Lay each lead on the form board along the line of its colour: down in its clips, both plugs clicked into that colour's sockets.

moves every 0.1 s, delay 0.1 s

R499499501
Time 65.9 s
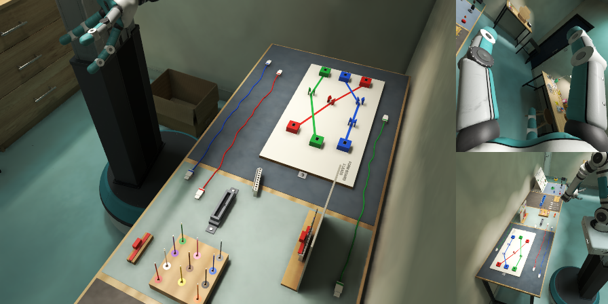C547 R419582409427514433433510574158t500410647i585472647m553573647r447573647l415472647e442483494

B503502500
B512507500
B524514500
R505500501 B534520500
B541523500
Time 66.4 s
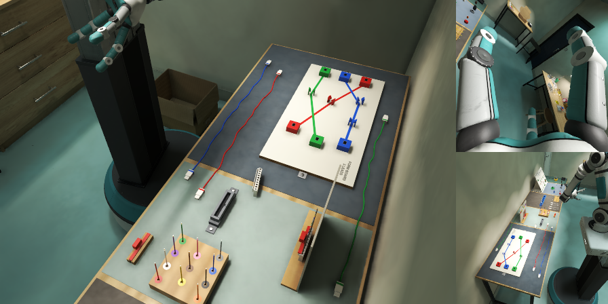C547 R425582411427514433433510574158t500410647i585472647m553573647r447573647l415472647e448483496

B545525500
R499499500 B545525500
B540523500
B533519500
B524514500
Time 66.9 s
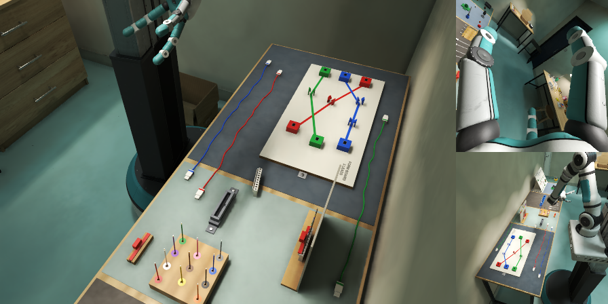C547 R453582418427514433433510574158t500410647i585472647m553573647r447573647l415472647e474483502

B512507500
hold
hold
hold
hold
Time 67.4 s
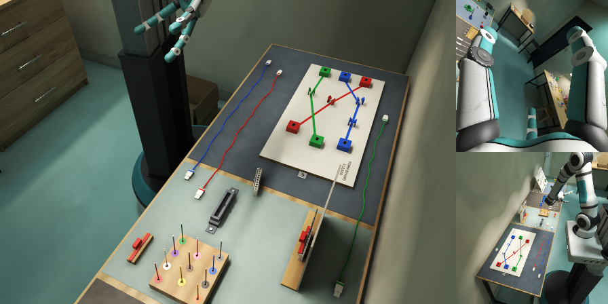C547 R456582419427514433433510574158t500410647i585472647m553573647r447573647l415472647e481483504

hold
hold
hold
hold
R499500500
R499505501e500505500
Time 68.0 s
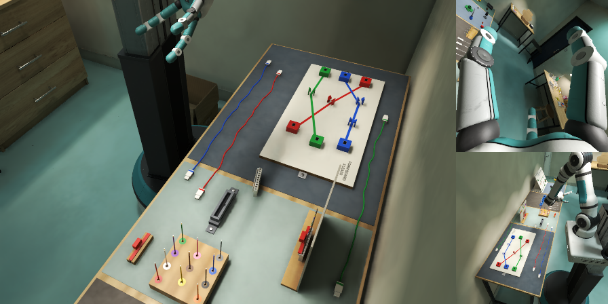C547 R457582419427514433433510574158t500410647i585472647m553573647r447573647l415472647e481483504

R500513501e500514500
R500520501e501520499
R500525500e502523496
R499525500e502523496
R499521500e500521499
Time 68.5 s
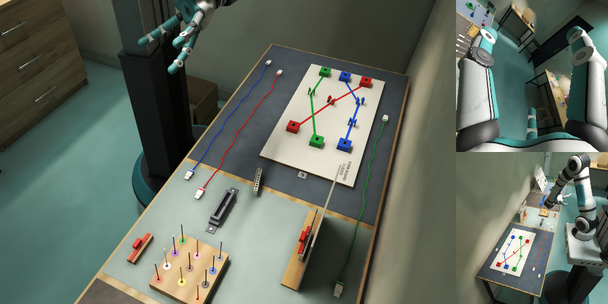C547 R458590419427514433433510574158t500410647i585472647m553573647r447573647l415472647e482491502

R499518501e499519501
R499516501e499518502
R500511501e497516506
hold
hold
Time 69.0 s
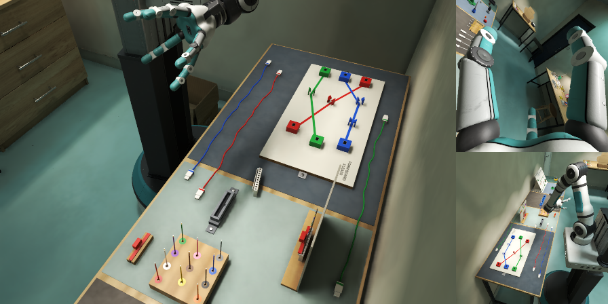C547 R458600419427514433433510574158t500410647i585472647m553573647r447573647l415472647e481502504

hold
R499501500
hold
Rt500505500i496501500m497496500r503496500l504501500
Rt500520505i479507505m487482505r513482505l521507505
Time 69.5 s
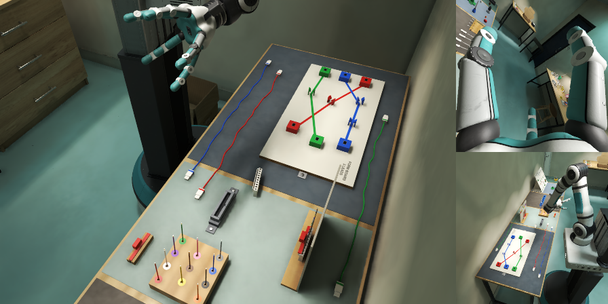C547 R457600419427514433433510574158t500410647i585472647m553573647r447573647l415472647e481502504

Rt500541507i475508506m485479506r515479506l525508506
Rt500541504i475508504m485479504r515479504l525508504
Rt500545496i475508501m486481501r514481501l525508501
Rt500546485i475508499m490486499r510486499l525508499
Rt500543478i476508497m492489498r508489498l524508497
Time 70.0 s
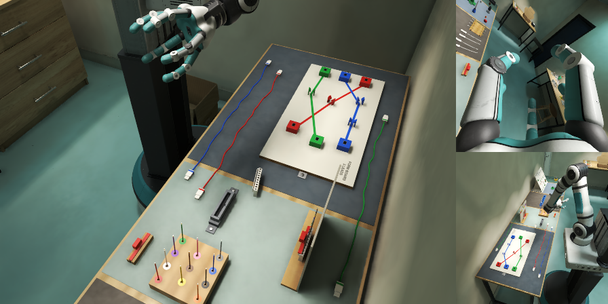C547 R457600419427514433433510574080t500466650i551483652m533545652r467545652l449483652e481502504

Rt500537471i478507495m494492497r506492497l522507495
Rt500528475m495493497r505493497
Rt500522479m496494496r504494496
Rt500518482
Rt500511484
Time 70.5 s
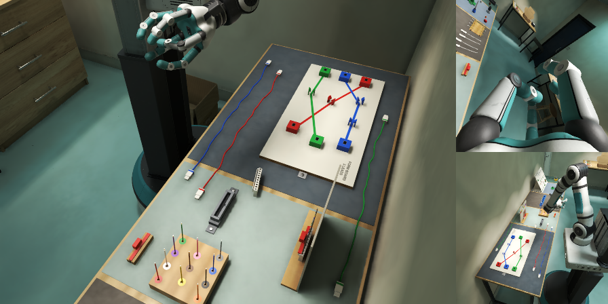C547 R457600419427514433433510574051t500517616i527491647m524533648r476533648l473491647e481502504

hold
hold
hold
R499499501
hold
hold
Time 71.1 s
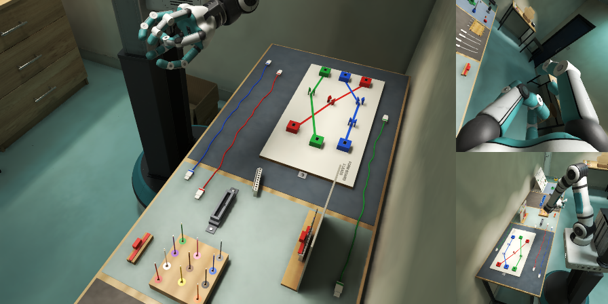C547 R457600419427514433433510574055t500528600i526491647m523531646r477531646l474491647e481502504

Rm496495501r504495501
Rm494492502r506492502
Rm490486497r510486497
Rm487482491r513482491
Rm487482490r513482490
Rm488483488r512483488
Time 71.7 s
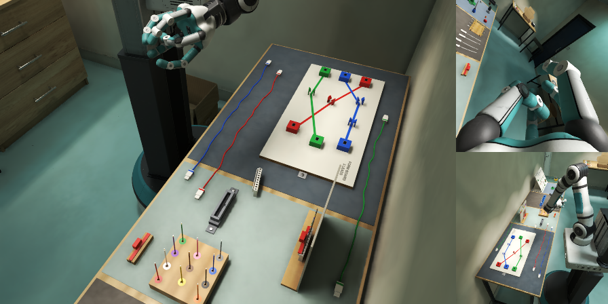C547 R457600419427514433433510574033t500528600i526491647m513518644r487518644l474491647e481502504

Rm489485486r511485486
Rm489486485r511486485
Rm488488484r513488484
Rm487490483r513490483
Rm486492483r514492483
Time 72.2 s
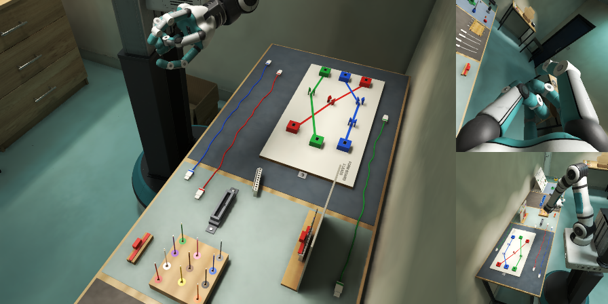C547 R457600419427514433433510574012t500528600i526491647m506495629r495495628l474491647e481502504

Rm485493483r514493483
R503501502m485494483r515494483
R518508509501497496500m485495483r515495483
R535515516502494492500m484496483r516496483
R544518520502494491500m484496483r516496483
